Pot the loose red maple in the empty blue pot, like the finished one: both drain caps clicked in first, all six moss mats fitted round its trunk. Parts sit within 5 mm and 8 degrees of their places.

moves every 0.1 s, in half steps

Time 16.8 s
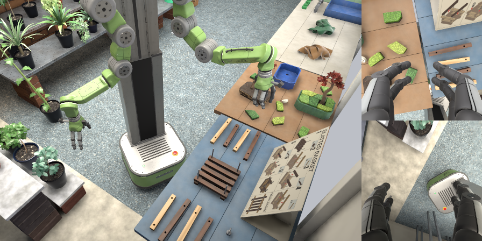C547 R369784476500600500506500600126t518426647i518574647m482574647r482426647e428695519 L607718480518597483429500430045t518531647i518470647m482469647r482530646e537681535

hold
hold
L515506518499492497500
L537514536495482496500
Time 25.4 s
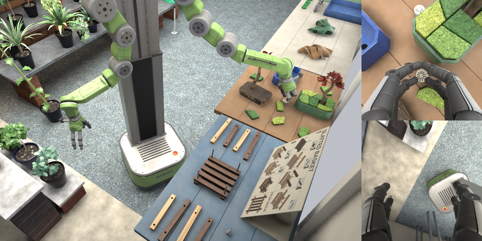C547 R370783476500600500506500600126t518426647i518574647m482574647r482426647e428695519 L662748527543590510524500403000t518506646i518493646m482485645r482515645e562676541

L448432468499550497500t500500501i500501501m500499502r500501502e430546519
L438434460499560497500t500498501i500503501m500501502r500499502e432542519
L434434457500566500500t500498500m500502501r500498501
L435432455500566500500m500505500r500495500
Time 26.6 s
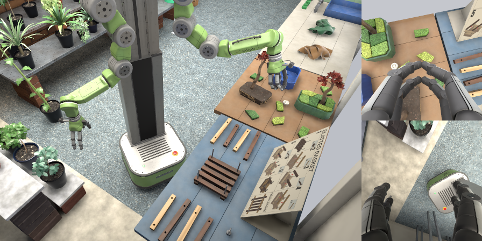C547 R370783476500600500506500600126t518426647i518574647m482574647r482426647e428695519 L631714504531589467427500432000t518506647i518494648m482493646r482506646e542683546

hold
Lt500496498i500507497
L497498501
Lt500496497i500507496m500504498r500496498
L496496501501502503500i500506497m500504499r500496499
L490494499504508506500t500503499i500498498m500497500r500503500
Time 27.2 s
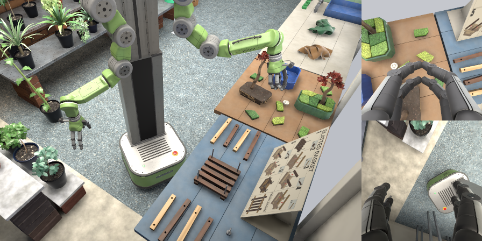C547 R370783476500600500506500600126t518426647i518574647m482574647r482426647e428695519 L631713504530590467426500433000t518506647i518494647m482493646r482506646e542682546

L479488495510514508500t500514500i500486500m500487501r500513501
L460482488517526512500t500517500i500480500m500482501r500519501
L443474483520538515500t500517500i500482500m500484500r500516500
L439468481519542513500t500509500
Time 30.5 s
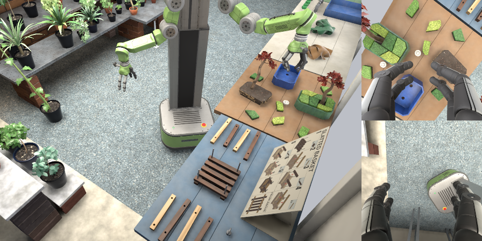C547 R419783598500600500540500591126t518426647i518574647m482574647r482426647e488695618 L656705536500597477400500501035t518526647i518474647m482474646r482526647e605675599

B465554471
B467550473
B469545476
B472541478
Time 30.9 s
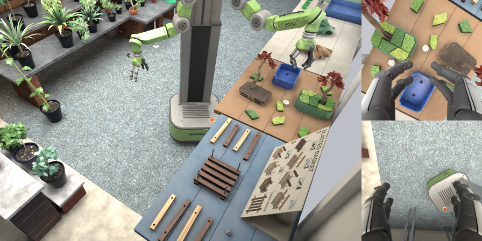C547 R436783623499600500548501588126t518426647i518574647m482574647r482426647e507695637 L668706542498597477400500509035t518526647i518474647m482474646r482526647e621675609

B476536481
B479531483
B483525486
B486520489
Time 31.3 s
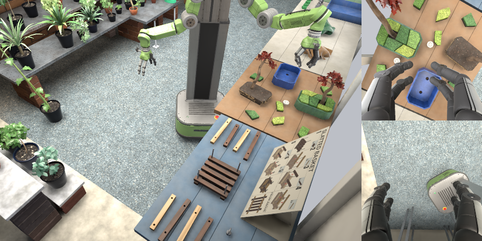C547 R447783638499600500552501585126t518426647i518574647m482574647r482426647e519695649 L675706545497597477401500514035t518526647i518474647m482474646r482526647e631675614

B491514493
B494508496
hold
hold
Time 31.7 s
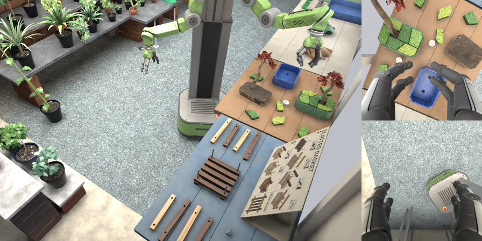C547 R451783642499600500553501585126t518426647i518574647m482574647r482426647e522695652 L677706546496597477401500515035t518526647i518474647m482474646r482526647e635675616

hold
hold
hold
hold
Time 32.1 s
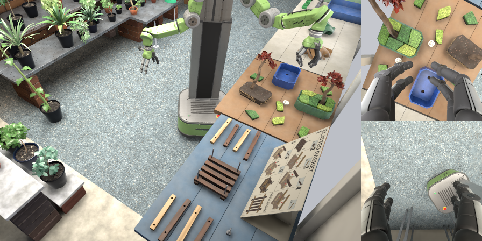C547 R450784642500600500553500585126t518426647i518574647m482574647r482426647e522695652 L676706546496597477401500515035t518526647i518474647m482474646r482526647e635675616

hold
hold
hold
L490508492503512499500
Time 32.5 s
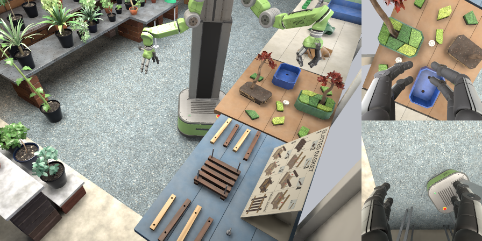C547 R451783642500600500553500585126t518426647i518574647m482574647r482426647e523695652 L677706546496597477401500515035t518526647i518474647m482474646r482526647e635675616

L481520481504526499500
L470536464507546498500
L463550454510560495500
L458560450511566493500
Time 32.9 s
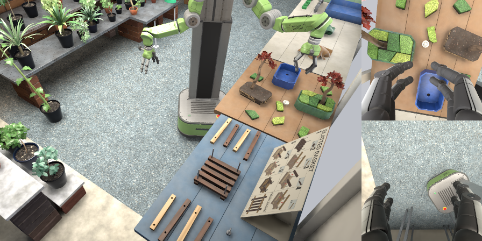C547 R450783642500600500553500585126t518426647i518574647m482574647r482426647e522695652 L671713540492598484410500544035t518526647i518474647m482474646r482526647e635675610

L458566450509568492500
L462574451510568491500
L465580454508568490500
L472586459506564487500
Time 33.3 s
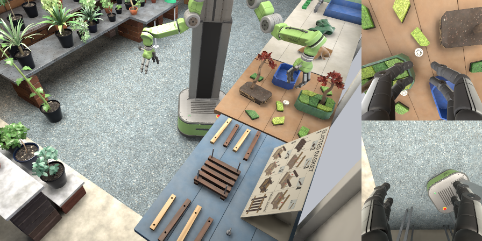C547 R450783642500600500553500585126t518426647i518574647m482574647r482426647e523695652 L664726530493600495436500577035t518526647i518474647m482474646r482526647e633676600

L480586466504558487500
L487568477503542491500
L492544487500526494500
L497520495499512496500
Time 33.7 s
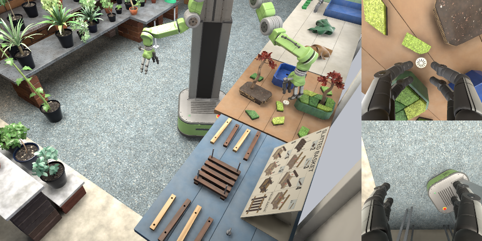C547 R450783642500600500553500585126t518426647i518574647m482574647r482426647e523695652 L660743523499600500470499595035t518526647i518474647m482474646r482526647e631676595

L500506500499504497500
L499498502
hold
hold
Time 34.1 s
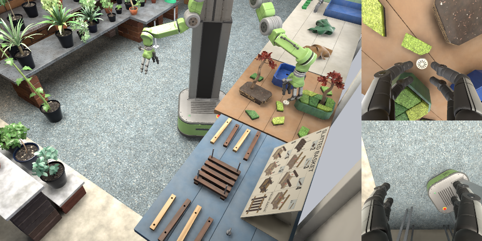C547 R450783642500600500553500585126t518426647i518574647m482574647r482426647e523695652 L660744523500600500472500596035t518526647i518474647m482474646r482526647e631676595

hold
L499514502
L499530504
L497542503
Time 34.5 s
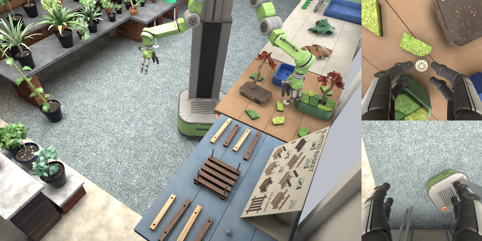C547 R450783642500600500553500585126t518426647i518574647m482574647r482426647e523695652 L660748523500600500472500596035t518526647i518474647m482474646r482526647e631677594

L497544501
L497542501
L499534504
L499518502
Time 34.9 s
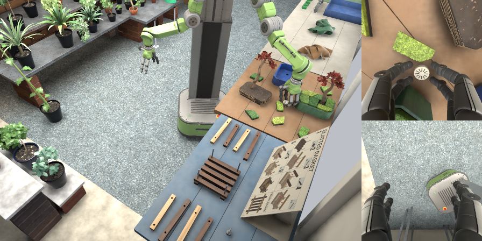C547 R450783642500600500553500585126t518426647i518574647m482574647r482426647e523695652 L660756523500600500472500596035t518526647i518474647m482474646r482526647e631676593

hold
hold
Lt500497500i500503500m500502500r500497500
Lt500495500i500505500m500504500r500495500
Lt500495500i500505500r500495500
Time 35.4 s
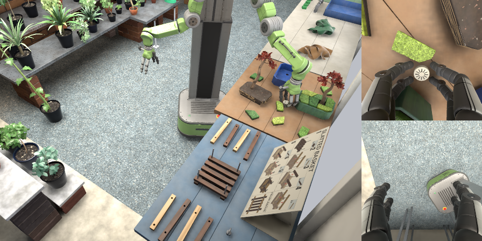C547 R450783642500600500553500585126t518426647i518574647m482574647r482426647e523695652 L660757523500600500471500596030t518523647i518476647m482475646r482524647e631676593

Lt500495500i500505500m500504500r500495500
Lt500495500i500505500m500504500r500495500
Lt500495500i500505500m500504500r500495500
Lt500495500i500505500m500504500r500494500
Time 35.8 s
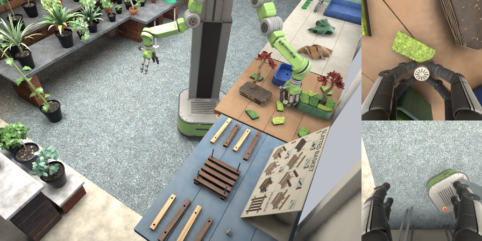C547 R450783642500600500553500585126t518426647i518574647m482574647r482426647e523695652 L660757523500600500471500596018t518517647i518482647m482480646r482518647e631676593

Lt500495500i500505500m500504500r500494500
Lt500495500i500505500m500504500r500494500
Lt500495500i500501500m500504501r500499500
Lt500498499i500504498m500503499r500496498
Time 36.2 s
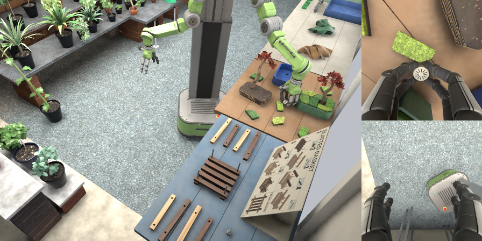C547 R450783642500600500553500585126t518426647i518574647m482574647r482426647e523695652 L660757523500600500471500596010t518512647i518485647m482483647r482514648e631676593

Lt500495497i500510496m500508497r500490496
Lt500492496i500514494m500512495r500486494
Li500514494m500512495r500486494
L499496502
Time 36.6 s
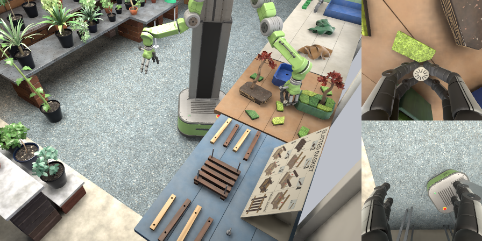C547 R450783642500600500553500585126t518426647i518574647m482574647r482426647e523695652 L660757523500600500471500596006t519510646i518488646m482486646r482512646e631676593

L499482502i500512495
L499466502m500509497
L499460502t499494497i500512495m500510496
L499468504
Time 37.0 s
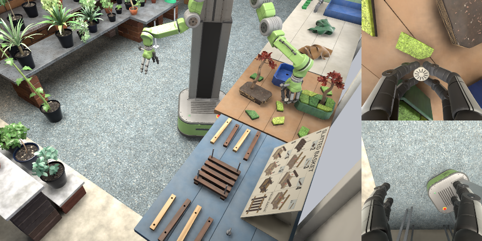C547 R450783642500600500553500585126t518426647i518574647m482574647r482426647e523695652 L660753523500600500471500596005t519509645i518488646m482486645r482512646e631677594

L499480504
hold
hold
hold
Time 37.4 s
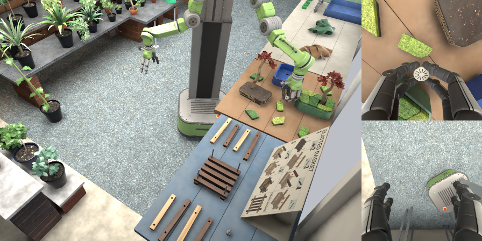C547 R450783642500600500553500585126t518426647i518574647m482574647r482426647e523695652 L660749523500600500471500596004t519509645i518488646m482486645r482512646e631677595

hold
L498486525500490500500
L497474552499478502500
L502464587499464502500
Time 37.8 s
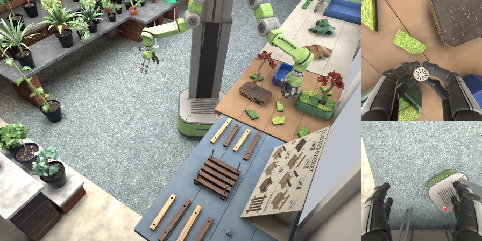C547 R450783642500600500553500585126t518426647i518574647m482574647r482426647e523695652 L659746530499600499462500592004t519509645i518488646m482486645r482512646e630680600

L511456611499454502500e484546590
L522452623499448502500e486540590
L531454620499448504500
L534472617501446503500
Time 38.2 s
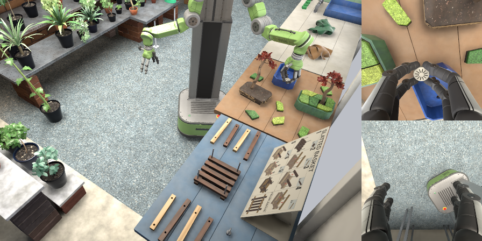C547 R450783642500600500553500585126t518426647i518574647m482574647r482426647e522695652 L664737554498600497432501573004t519509645i518488646m482486645r482512646e626688619

L531494610504446499500
L522508585507458498500
L513510555505472497500
L506508527
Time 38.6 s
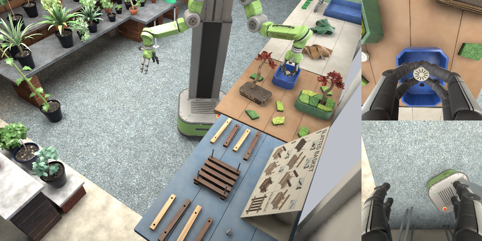C547 R450783642500600500553500585126t518426647i518574647m482574647r482426647e522695652 L668738570500600499415500552004t519509645i518488646m482486645r482512646e623690630

L501502509502496501500
hold
hold
L499500502
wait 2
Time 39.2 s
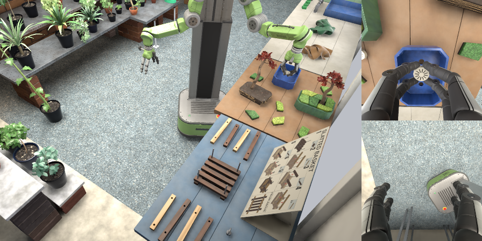C547 R450783642500600500553500585126t518426647i518574647m482574647r482426647e522695652 L668738570499600500415499552004t519509645i518488646m482486645r482512646e623690630

hold
hold
hold
L501500503
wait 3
L499514502
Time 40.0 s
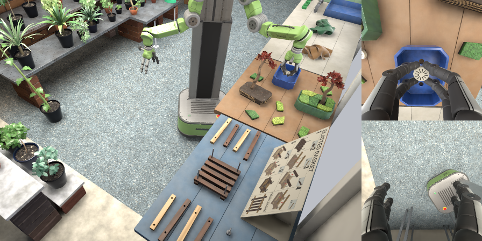C547 R450783642500600500553500585126t518426647i518574647m482574647r482426647e522695652 L669739570499600500415499552004t519509645i518488646m482486645r482512646e623690630

L499530502499500497500
L499546502
L500552500
L498548499
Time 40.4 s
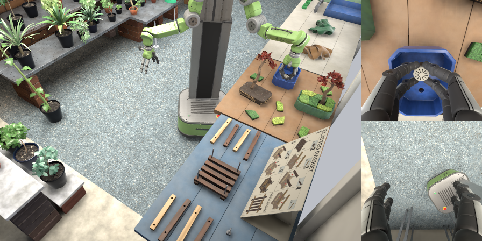C547 R450783642500600500553500585126t518426647i518574647m482574647r482426647e522695652 L669747570500600500415500552004t519509645i518488646m482486645r482512646e622693631

L499536502
L499524502
L499516502
L499508502t499498499i500507497m500506498r500492496
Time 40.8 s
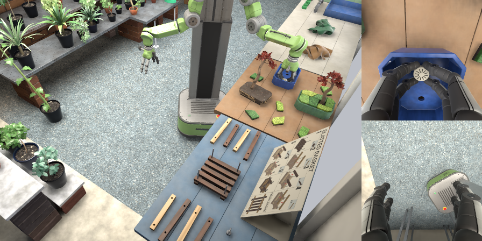C547 R450783642500600500553500585126t518426647i518574647m482574647r482426647e522695652 L669753570500600500415500552004t519509645i518488646m482486645r482512646e622694631

Lt499505501i500499500m500499500r500500499
Lt499509501i500493500m500495501r500506500
Lt499509501i500493501m500495501r500507501
Lt500508501i500493501m500495501r500507501
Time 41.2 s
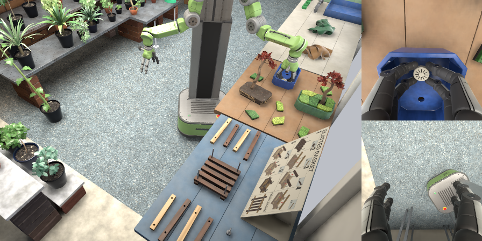C547 R450783642500600500553500585126t518426647i518574647m482574647r482426647e522695652 L669754570501600500415501552016t518516646i518484646m482483646r482516646e622694631

L499498502t500500501i500500501m500501501r500499501
L498486499t500499500i500502500m500502500r500498500
L497474497t500494498i500508497m500508497r500492497
L492480487t500491497i500513495m500513495r500487495
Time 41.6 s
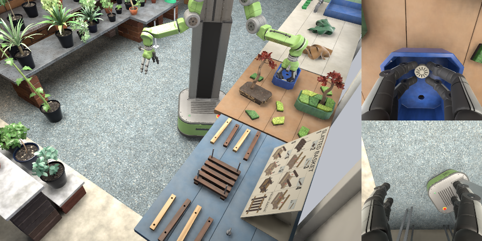C547 R450783642500600500553500585126t518426647i518574647m482574647r482426647e522695652 L668752570500600500415501552017t518517646i518483646m482483646r482516646e622693631

L486496480i500512496m500512496r500488496
L490514486t500503502i500495503m500495503r500505503
L497524495t500502501i500497502m500498502r500502502
L500528500t500503502i500493503m500495503r500507503
